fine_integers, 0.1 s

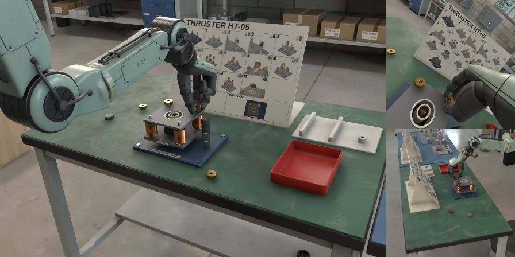R 600 118 108, 0 1 -100, 98 21 0, 14, tips 19 40 148, 31 72 150, 8 75 150, -13 50 69. Base. Camera -84 -589 565, 61 64 -47, 71 -71 -5
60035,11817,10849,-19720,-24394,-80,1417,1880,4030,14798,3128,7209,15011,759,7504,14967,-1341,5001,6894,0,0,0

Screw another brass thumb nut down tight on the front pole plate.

60137,11796,10840,-22455,-21912,-86,0,2180,5430,14398,2938,6221,14711,759,6704,14667,-1340,5049,6780,2,-1,-2
